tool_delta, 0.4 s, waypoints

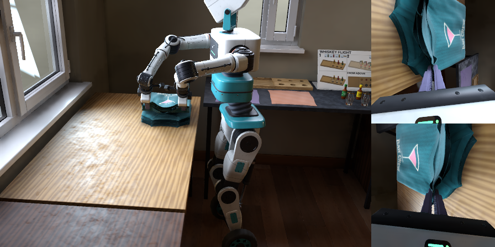R -199 769 2031, -2 79 62, -3 61 -79, 7. L 3 770 2023, 3 74 67, 3 -67 74, 7. Base. Camera 1651, 1 39 92, 100 -2 0

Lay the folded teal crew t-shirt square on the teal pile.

R500517513500500500498 L500483512500500500499 B500500500
